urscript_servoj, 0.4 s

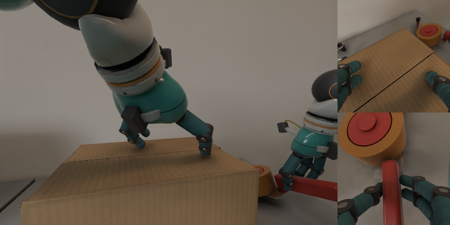R joints 23 108 -38 115 -96 47 -52, 381 -491 80, 27 -6 -96, -14 -99 2, 18, tips 0 -19 146, 12 16 146, -12 18 146. L joints 104 28 -81 113 -136 61 -20, 428 -175 212, 51 -55 -66, -77 -64 -7, 98, tips 0 58 146, 12 -57 147, -12 -57 147. Torso joints 471. Base. Camera 188 -43 287, 88 -47 -9, -47 -88 0
servoj([0.4089, 1.8819, -0.6584, 2.0104, -1.6765, 0.8183, -0.9078]) # right
rq_move(218) # right
set_thumb([0.000, -0.019, 0.146]) # right
set_index([0.012, 0.016, 0.146]) # right
set_middle([-0.012, 0.018, 0.146]) # right
servoj([1.8134, 0.4929, -1.4221, 1.9758, -2.3651, 1.0667, -0.3415]) # left
rq_move(57) # left
set_thumb([0.000, 0.058, 0.146]) # left
set_index([0.012, -0.057, 0.147]) # left
set_middle([-0.012, -0.057, 0.147]) # left
set_torso([0.471])
set_base([0.000, 0.000, 0.0000])

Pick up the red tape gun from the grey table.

servoj([0.4372, 2.0070, -0.6218, 2.0239, -1.6023, 0.7279, -0.9202]) # right
rq_move(249) # right
set_thumb([0.000, -0.008, 0.142]) # right
set_index([0.012, 0.013, 0.145]) # right
set_middle([-0.012, 0.011, 0.145]) # right
servoj([1.8129, 0.4768, -1.4391, 1.9622, -2.3647, 1.0761, -0.3472]) # left
rq_move(46) # left
set_thumb([0.000, 0.063, 0.145]) # left
set_middle([-0.012, -0.058, 0.147]) # left
